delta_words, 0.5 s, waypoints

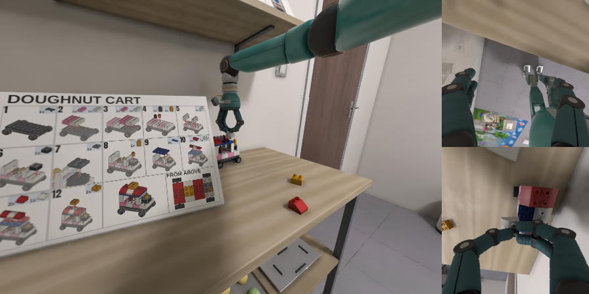R 34 102 583, 1 100 0, -70 1 72, 3, tips 0 -11 129, 12 9 131, -12 8 131. L -390 17 -122, -1 100 0, 69 1 72, 126, tips 0 75 145, 12 -74 147, -12 -74 147. Base. Head -46 15. Camera 239, 0 27 96, 100 0 0

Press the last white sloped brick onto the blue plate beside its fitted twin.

R left 26 down 5 away 13 tipaway 1 cw 7 close 3t500504498i500498499m500498499 L right 0 tipaway 0 E500500
